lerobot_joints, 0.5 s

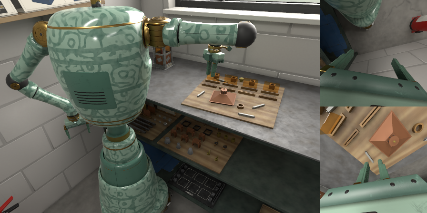R joints 96 100 -106 120 118 -96 -80, 280 -466 1003, -7 8 -99, -78 -63 0, 26. L joints -10 52 -55 97 33 -55 103, 131 324 646, 1 1 -100, -56 83 0, 110. Torso joints 402. Base. Camera -817 -393 1497, 82 16 -54, 16 -99 -6
{"right_j1.pos": 95.9, "right_j2.pos": 100.0, "right_j3.pos": -105.6, "right_j4.pos": 119.6, "right_j5.pos": 117.7, "right_j6.pos": -96.0, "right_j7.pos": -80.5, "right_grip.pos": 23, "left_j1.pos": -9.8, "left_j2.pos": 51.6, "left_j3.pos": -54.6, "left_j4.pos": 96.5, "left_j5.pos": 33.2, "left_j6.pos": -54.6, "left_j7.pos": 103.4, "left_grip.pos": 100, "t1.pos": 402.1, "forward.pos": 0.0, "left.pos": 0.0, "turn_left.pos": 0.0}

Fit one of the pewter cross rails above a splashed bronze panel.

{"right_j1.pos": 97.4, "right_j2.pos": 110.9, "right_j3.pos": -110.9, "right_j4.pos": 106.2, "right_j5.pos": 113.0, "right_j6.pos": -90.0, "right_j7.pos": -102.6, "right_grip.pos": 23, "left_j1.pos": -9.7, "left_j2.pos": 51.5, "left_j3.pos": -54.7, "left_j4.pos": 96.2, "left_j5.pos": 33.2, "left_j6.pos": -54.5, "left_j7.pos": 103.3, "left_grip.pos": 100, "t1.pos": 403.2, "forward.pos": -0.1, "left.pos": -0.1, "turn_left.pos": 0.0}
